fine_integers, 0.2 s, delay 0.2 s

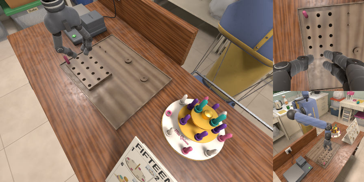R 882 -311 189, -2 1 -100, -100 -6 2, 23, tips 0 -23 177, 15 22 178, -15 22 178. Camera 898 178 594, -26 -43 -86, -85 52 0
88231,-31103,18932,22837,-21471,-251,2277,0,-2328,17667,1517,2173,17825,-1517,2226,17778

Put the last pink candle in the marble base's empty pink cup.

93079,-39697,17109,22812,-21476,-120,2253,0,-2382,17662,1517,2162,17830,-1517,2238,17773
